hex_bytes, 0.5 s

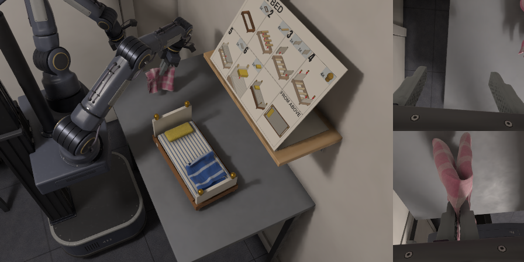R -141 1122 1140, -41 90 -16, 38 1 -92, 4. L -290 1119 1231, 24 97 10, 41 0 -91, 80. Base. Camera 2019, 1 81 59, 100 -1 0

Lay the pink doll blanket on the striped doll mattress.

5BE99B5BE90580D94BF44800800800800800800454800800800
